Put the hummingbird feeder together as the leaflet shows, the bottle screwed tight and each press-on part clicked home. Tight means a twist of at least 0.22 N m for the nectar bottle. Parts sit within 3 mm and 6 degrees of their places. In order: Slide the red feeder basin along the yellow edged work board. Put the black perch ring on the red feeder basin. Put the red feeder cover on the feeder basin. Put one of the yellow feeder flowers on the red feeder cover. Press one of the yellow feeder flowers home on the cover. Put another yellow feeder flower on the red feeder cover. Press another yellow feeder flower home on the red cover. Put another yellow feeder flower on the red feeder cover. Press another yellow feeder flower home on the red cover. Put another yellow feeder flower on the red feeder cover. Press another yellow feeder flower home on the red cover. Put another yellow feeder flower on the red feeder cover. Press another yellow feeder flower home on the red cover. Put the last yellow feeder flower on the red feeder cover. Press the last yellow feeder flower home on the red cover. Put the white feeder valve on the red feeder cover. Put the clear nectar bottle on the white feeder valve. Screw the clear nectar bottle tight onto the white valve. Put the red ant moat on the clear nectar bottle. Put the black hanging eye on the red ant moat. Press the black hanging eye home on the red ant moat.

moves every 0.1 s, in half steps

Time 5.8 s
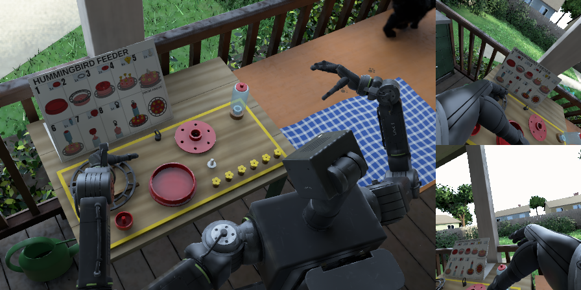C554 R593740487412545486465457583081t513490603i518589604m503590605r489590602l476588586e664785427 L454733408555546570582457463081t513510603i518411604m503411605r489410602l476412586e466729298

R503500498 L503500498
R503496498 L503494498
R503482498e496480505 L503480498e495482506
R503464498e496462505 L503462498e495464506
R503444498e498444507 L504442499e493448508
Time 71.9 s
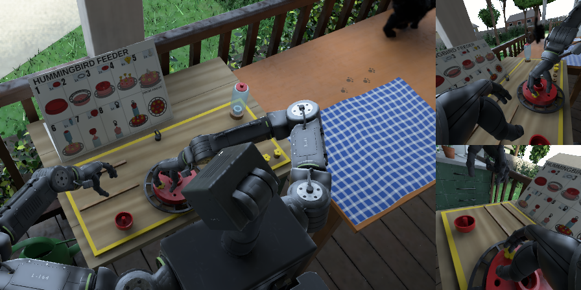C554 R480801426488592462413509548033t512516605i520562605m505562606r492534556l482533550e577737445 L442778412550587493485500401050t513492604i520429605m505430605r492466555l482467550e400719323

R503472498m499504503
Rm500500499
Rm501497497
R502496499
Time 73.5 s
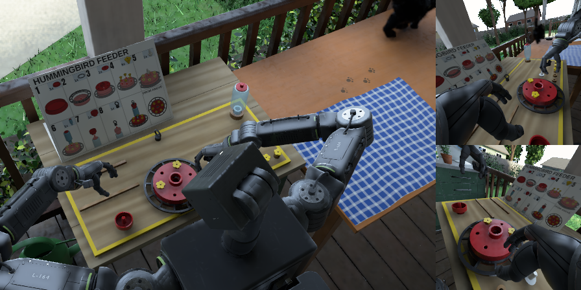C554 R514797440482591462414504551035t513515605i520563605m505563605r492534556l482533550e610728433 L442778412550587493485500401050t513492604i520429605m505430605r492466555l482467550e400719323

R633500554498502507500
R631502553500502507500
R617516548500502507500
R600530541
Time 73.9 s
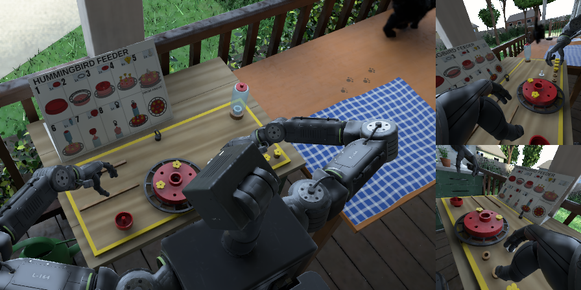C554 R534798449478590461415501552035t513515605i520563605m505563605r492534556l482533550e622727423 L442778412549587493485500401050t513492604i520429605m505430605r492466555l482467550e400719323

R570546528500502503500
R542552516
R519540506
R508524501
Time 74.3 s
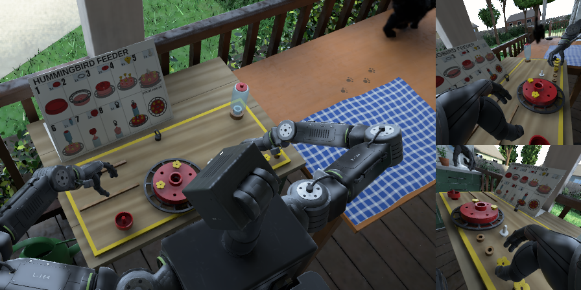C554 R542805452476589461415500553035t513515605i520563605m505563605r492534556l482533550e624728421 L442778412549587493485500401050t513492604i520429605m505430605r492466555l482467550e400719323

hold
hold
hold
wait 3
R498498497
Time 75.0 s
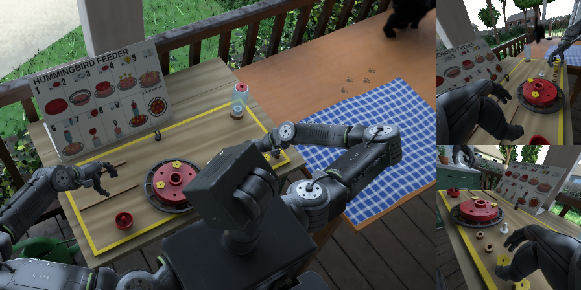C554 R543806452476589461415500553035t513515605i520563605m505563605r492534556l482533550e624728421 L442778412549587493485500401050t513492604i520429605m505430605r492466555l482467550e400719323

hold
R498498497
hold
hold
R499514498501500502500
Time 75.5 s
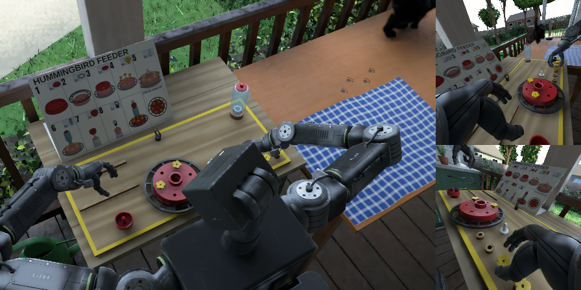C554 R542806452476589461415500553035t513515605i520563605m505563605r492534556l482533550e623728421 L442778412549587493485500401050t513492604i520429605m505430605r492466555l482467550e400719323

R499526498t500503500i500498500m500497500
R500528500t500505500i500495500m500495500
R500522500t500505500m500495500
Rt500505500i500496500m500495500
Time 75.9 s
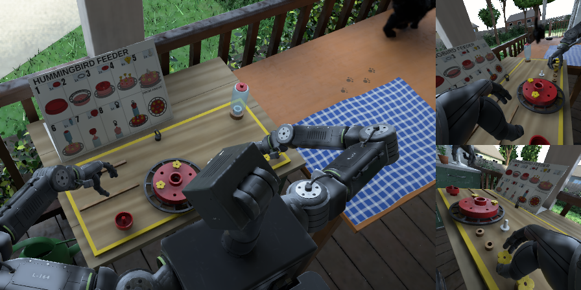C554 R542810453476589462415500553026t513520605i520559605m505558605r492534556l482533550e622730422 L442778412549587493485500401050t513492604i520429605m505430605r492466555l482467550e400719323

R500504497t500504500i500496500m500495500
Rt499504500i500496500m500495500
Rt499499500i500496500m500499500
Ri500495500
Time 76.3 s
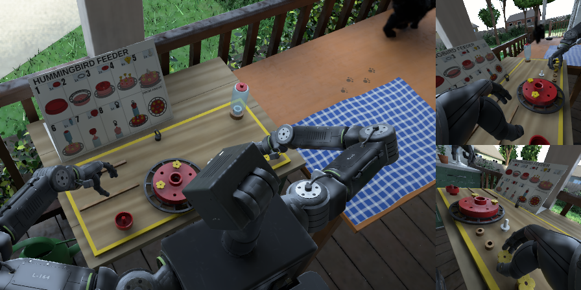C554 R542811452476589462415500553023t513520605i520555605m505556606r492534556l482533550e622730423 L442778412549587493485500401050t513492604i520429605m505430605r492466555l482467550e400719323

Rt500506499i499499500m500497499
Rt501512497i499499499m500495498r500500498l500501498
Rt501510498l500500498
R499496498t501510498i500497499m500495498r500500497
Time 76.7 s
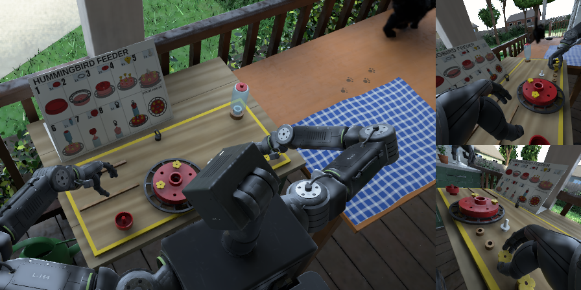C554 R542811452476589462415500553021t513522604i520556605m505556606r492534554l482533548e622730423 L442778412549587493485500401050t513492604i520429605m505430605r492466555l482467550e400719323

R499474498l501500498
R492450496500502500500r500500498
R465430493500510500500r500500498l501500498
R431426486500518500500
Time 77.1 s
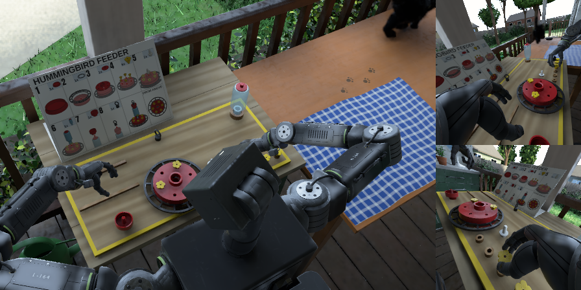C554 R540804452475589462416500555021t513522605i520556605m505556606r492534551l483533546e623728421 L442778412549587493485500401050t513492604i520429605m505430605r492466555l482467550e400719323

R398440483500528500500t500509498i499496499m500494498r499500498l500500498e474484532
R376456479500534500500t500511497i499495499m500493498r499500498e451496548
R361470476500538500500t500512497r500500498l500500498e433508561
R352476474500540503500r500501498l500501499e420532563
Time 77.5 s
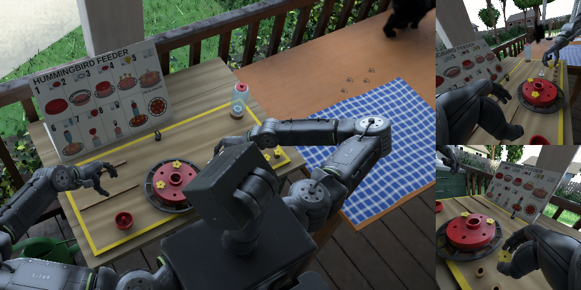C554 R521798449471590466426502568021t513522605i520555605m505556606r492533549l482533544e618727427 L442778412549587493485500401050t513492604i520429605m505430605r492466555l482467550e400719323

R348476475501544504500m500493497l500501499e404544565
R346476476502546506500
R346476476504546505500
R346478476504546505500
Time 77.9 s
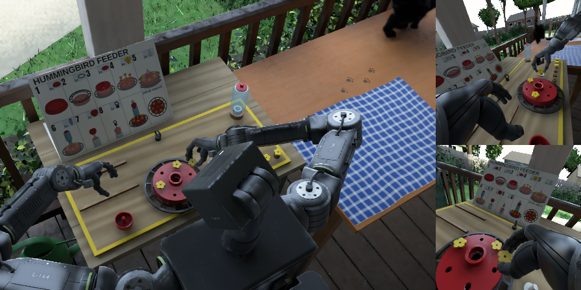C554 R498795446464589474443501582021t513522605i520555605m506555605r492534548l482534544e603734437 L442778412549587493485500401050t513492604i520429605m505430605r492466555l482467550e400719323

R356492476504542505500r500501499l500501499
R372508477501538504500e360560528
R405532483500528503500e389552514
R442546488501520502500
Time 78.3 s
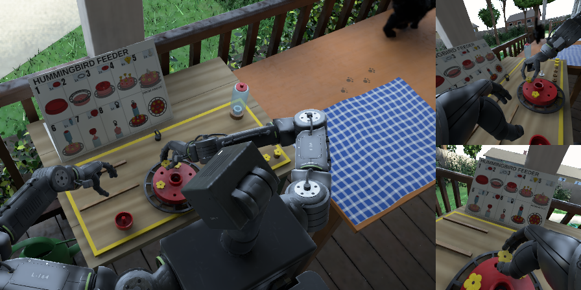C554 R478796444458589481459500591021t513522605i520555605m506555605r492535547l482535543e582743442 L442778412549587493485500401050t513492604i520429605m505430605r492466555l482467550e400719323

R472544493
hold
hold
R502504499500500500500
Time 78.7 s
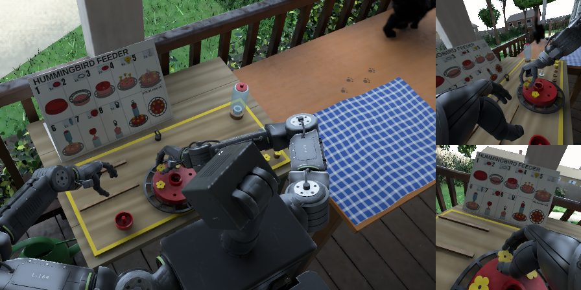C554 R476801443457589483462499593021t513522605i520555605m506555605r492535547l482535543e577747442 L442778412549587493485500401050t513492604i520429605m505430605r492466555l482467550e400719323

hold
R502500499
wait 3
R504500499
hold
hold
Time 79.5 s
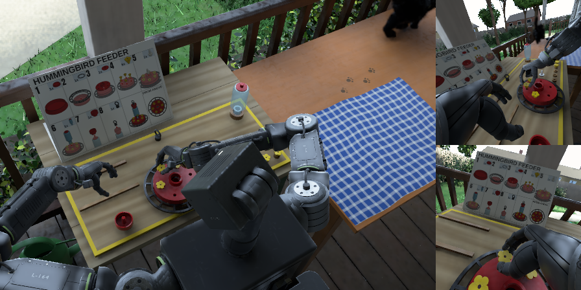C554 R476801443458589483462499592021t513522605i520555605m506555605r492535547l482535543e577747442 L442778412549587493485500401050t513492604i520429605m505430605r492466555l482467550e400719323

hold
hold
R502504499502500499500
R502512496505500496500
R502516496
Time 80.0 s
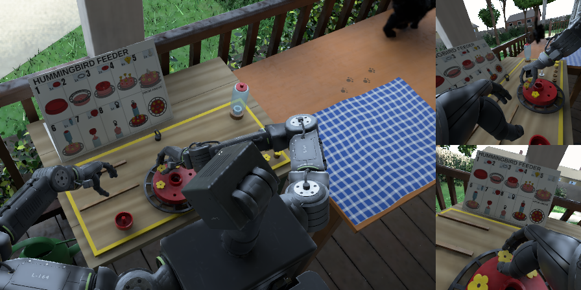C554 R477802443458589484462499592021t513522605i520555605m506555605r492535547l482535543e577748442 L442778412549587493485500401050t513492604i520429605m505430605r492466555l482467550e400719323

R502518496
R502514499
hold
hold
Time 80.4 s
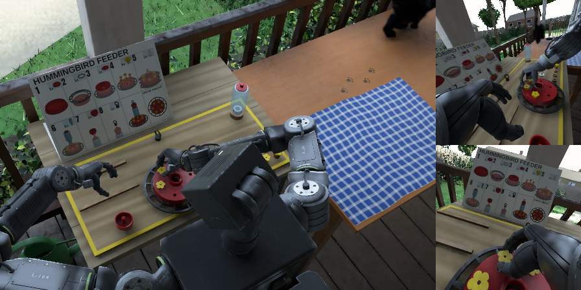C554 R477804443459590485462498592021t513522605i520555605m506556605r492535547l482535543e577749441 L442778412549587493485500401050t513492604i520429605m505430605r492466555l482467550e400719323

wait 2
R502500499t501506499i500498499m500496499
R502502499t501500500i500499500m500499500
R502500499t500499500i500501500m500501500
R502496499t500499500i500502500m500502500
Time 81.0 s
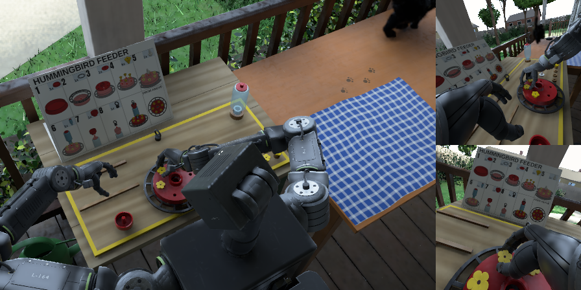C554 R477805443459590485462498592023t513520605i520556605m506556606r492535547l482535543e577749441 L442778412549587493485500401050t513492604i520429605m505430605r492466555l482467550e400719323

R502488499t500498500i500503500m500503500
R502478499t500497500i500503500m500503500
R502474499t500496500i500505500m500505500r500499503l500500502
R502474496t499497500l500499503
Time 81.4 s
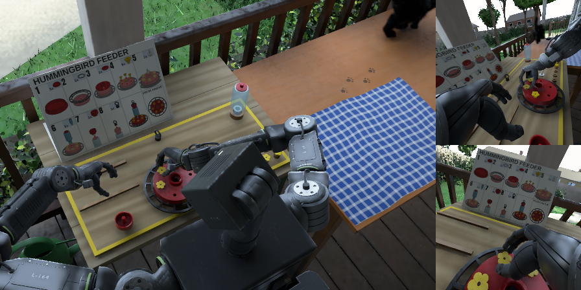C554 R477803443459590485462498592028t513518605i520559605m506559606r492535547l482535543e577748442 L442778412549587493485500401050t513492604i520429605m505430605r492466555l482467550e400719323

R503480488494498499500r500498504l500498505
R505486479489494495500r500499505
R506492474485492493500l500500502e498480507
R504496472485492493500l500500501
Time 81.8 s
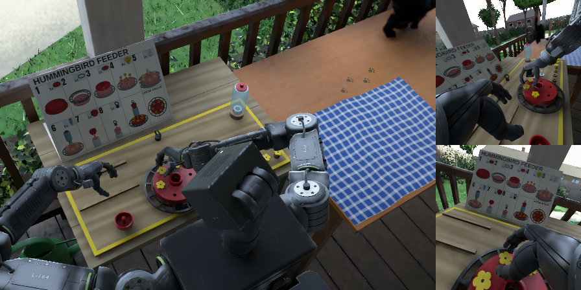C554 R477800441461590480460503592034t513516605i520562605m506563606r492533554l482533548e577746442 L442778412549587493485500401050t513492604i520429605m505430605r492466555l482467550e400719323

R502502476486494495500l500500501
R501512482r500500501l501499502
R500518490
R500522493499498498500
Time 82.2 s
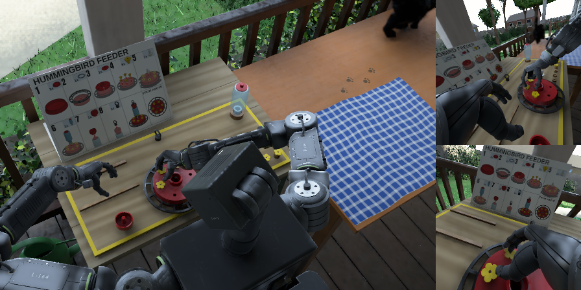C554 R477801438463589474458508590034t512516605i520562605m506562605r492533555l482533550e576745443 L442778412549587493485500401050t513492604i520429605m505430605r492466555l482467550e400719323

R501528494
R500532493m499500501
R501530494
R501524494m498501503
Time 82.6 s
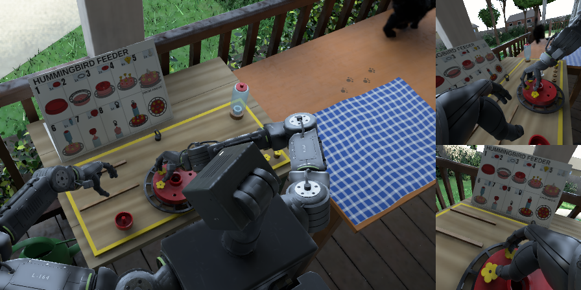C554 R477802438463590476457507590033t512516605i520562605m507561602r492533555l482532550e576747442 L442778412549587493485500401050t513492604i520429605m505430605r492466555l482467550e400719323

R504506495m498502504
R508488497m498502505
R508474497m498503505
R508468497m498502504
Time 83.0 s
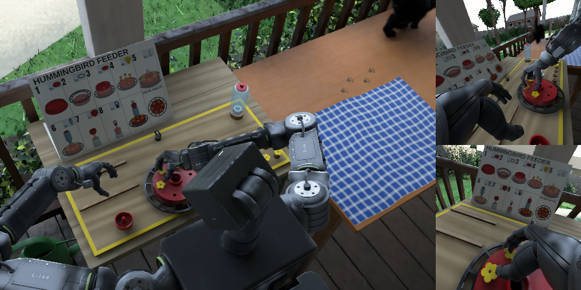C554 R477801438464590475457508590033t512516605i520562605m505562606r492533555l482532550e576746443 L442778412550587493485500401050t513492604i520429605m505430605r492466555l482467550e400719323

R505470496m498502502
R503478498m500499499
Rm501499498
hold
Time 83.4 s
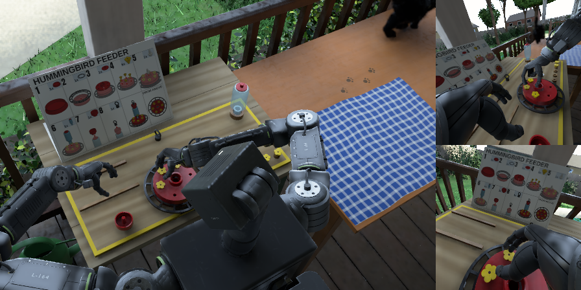C554 R477798438464590474457509590034t512516605i520562605m504563607r492533555l482532550e577744443 L442778412549587493485500401050t513492604i520429605m505430605r492466555l482467550e400719323

hold
hold
R524500505501496502500t500499500i500501500m500501500e523488501
R548500512501492502500
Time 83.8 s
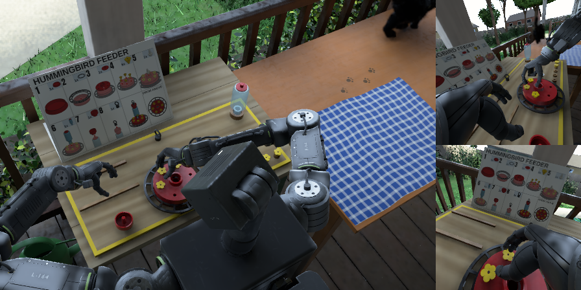C554 R479797438464590474456508590034t512516605i520563605m505563605r492533555l482532550e578744443 L442778412550587493485500401050t513492604i520429605m505430605r492466555l482467550e400719323

R580500521501486502500
R604498528502482503500
R622498535502478503500
R630498536502476503500
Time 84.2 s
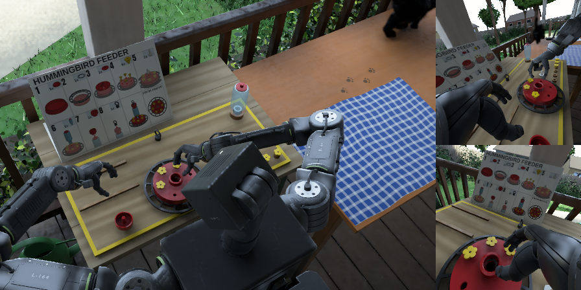C554 R494797442465589472448507585035t512515605i520563605m505564605r492533555l482532550e593740440 L442778412550587493485500401050t513492604i520429605m505430605r492466555l482467550e400719323

R636498537502476503500e624446449
R639498537502476503500e616442442
R639498537504476505500
R637500538501476504500
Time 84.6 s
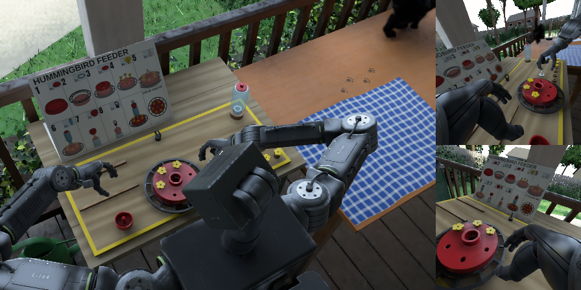C554 R515797448468589469437505578035t512515605i520563605m505564605r492533555l482532550e611731432 L442778412550587493485500401050t513492604i520429605m505430605r492466555l482467550e400719323

R637500538502476503500
R637498538504476505500
R636498540504476505500
R633500539504476505500
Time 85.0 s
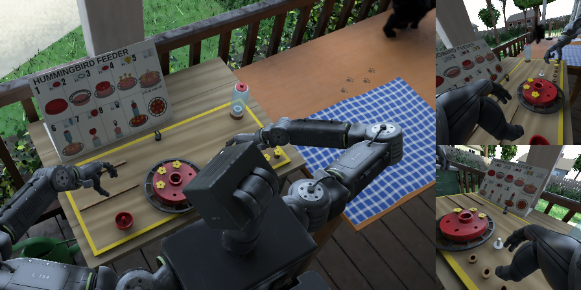C554 R536798454471589466428503569035t512515605i520563605m505564605r492533555l482532550e624726421 L442778412549587493485500401050t513492604i520429605m505430605r492466555l482467550e400719323

R619512534504478505500
R602528527504480505500
R570544518
R543550511
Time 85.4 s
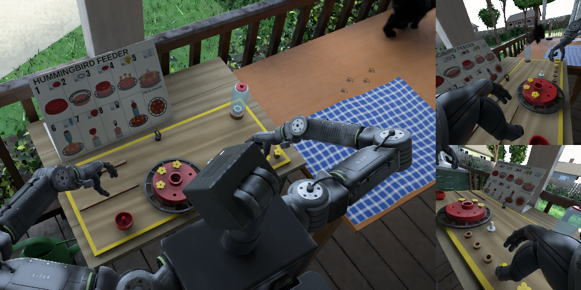C554 R551801458472589464422501563035t512515605i520563605m505564605r492533555l482532550e628725416 L442778412549587493485500401050t513492604i520429605m505430605r492466555l482467550e400719323

R521540505501496502500
hold
hold
hold
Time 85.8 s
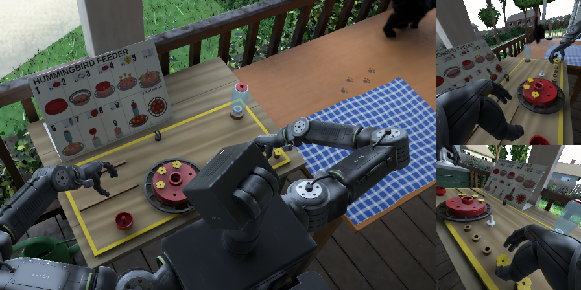C554 R553806459472589464421500561035t512515605i520563605m505564605r492533555l482532550e627726417 L442778412549587493485500401050t513492604i520429605m505430605r492466555l482467550e400719323

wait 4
R498498497
hold
R498498497
hold
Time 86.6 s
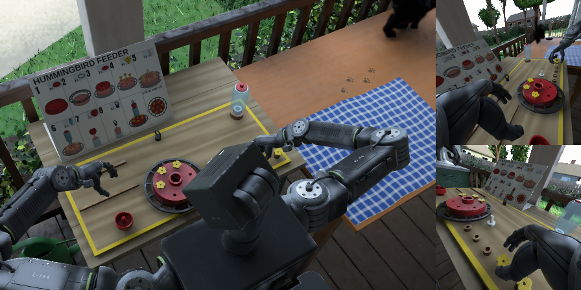C554 R553806459472589464421500561035t512515605i520563605m505564605r492533555l482532550e627726417 L442778412549587493485500401050t513492604i520429605m505430605r492466555l482467550e400719323

hold
R499514498
R500528497t500504500i500497500m500497500
R500530497t500506500i500495500m500495500
R502522499m500495500
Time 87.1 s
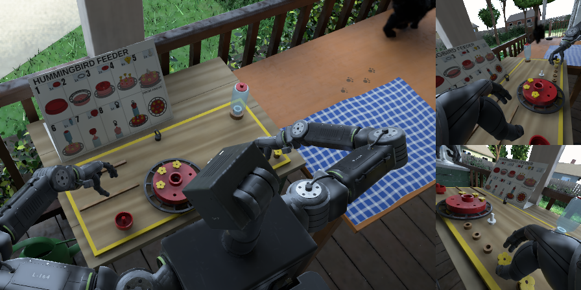C554 R553809459472589464421500561030t512518605i520561605m505561605r492533555l482532550e626727419 L442778412549587493485500401050t513492604i520429605m505430605r492466555l482467550e400719323

Rt500505500i500495500m500495500
Rt500505500i500495500m500495500
Rt500505500i500495500m500495500
Rt500500499m500500499
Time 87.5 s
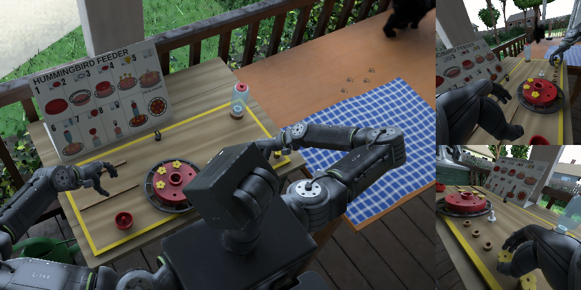C554 R553811459472589464421500561022t513522605i521556606m505557606r492533555l482532550e625728419 L442778412549587493485500401050t513492604i520429605m505430605r492466555l482467550e400719323

Rt500505498i499498499m500497498
Rt501511497i499497499m500496498r500501498l500501499
Rt501513497i499497499m500495499r500500497l500500498
Rt501510498m500496499
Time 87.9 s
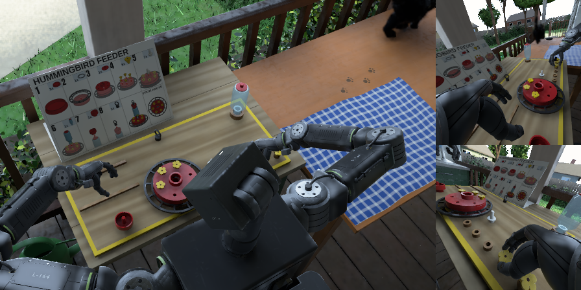C554 R553811459472589464421500561021t513523604i520556605m505557605r492534554l482533549e625728419 L442778412549587493485500401050t513492604i520429605m505430605r492466555l482467550e400719323

R499494498t500508498r500500498l501500498
R498478497r500500498l501500498
R495456496r500500498
R476434491r500500498l500500498
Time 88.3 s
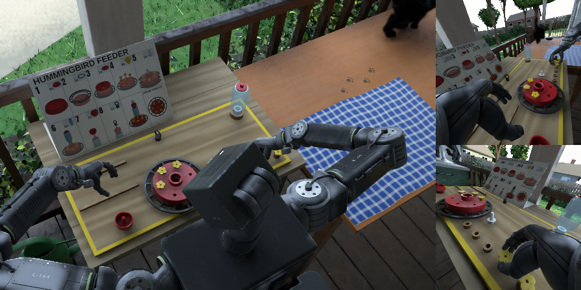C554 R553809459472589464421500561021t513523604i520556605m505557605r492533551l483533546e626727418 L442778412549587493485500401050t513492604i520429605m505430605r492466555l482467550e400719323

R451426484
R419436475t501509498i499495499m500495498r500500498l500500498
R395452468t501511497m500494498r500501498l500501498
R378468463t501512497i499494498
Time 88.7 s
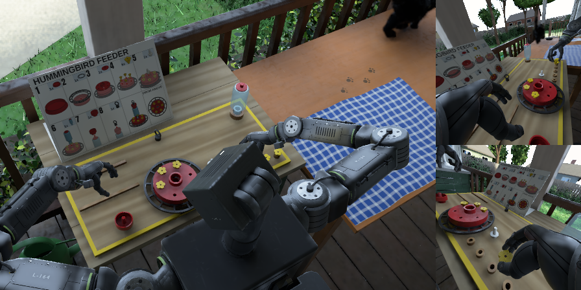C554 R543799456472589464421500561021t513523604i520556605m505557605r492533549l482533544e626726418 L442778412549587493485500401050t513492604i520429605m505430605r492466555l482467550e400719323

R372474460m500494498e447506559
R368478458r499501499l500501499e432502567
R368478458
R369480457498500501500
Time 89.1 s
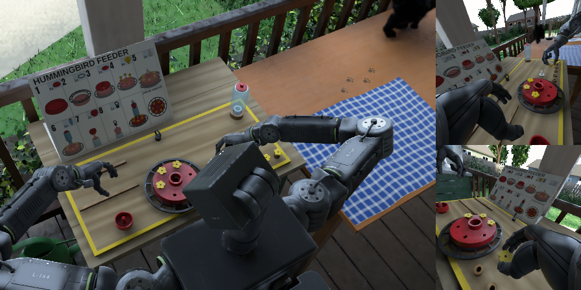C554 R523796450472589464421500561020t513523604i520555605m505557605r492535548l482534543e617727428 L442778412549587493485500401050t513492604i520429605m505430605r492466555l482467550e400719323

R373482459
R383498462
R400518469r500501499
R431538476
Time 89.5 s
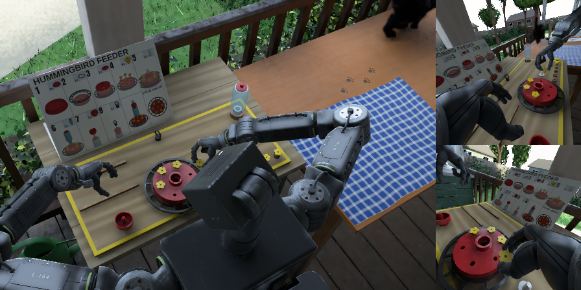C554 R504795445473589463421501561020t513523604i520555605m505557605r491535547l482535543e604729437 L442778412549587493485500401050t513492604i520429605m505430605r492466555l482467550e400719323

R459546485
R484538492
hold
Rt500508498i500497499m500496499
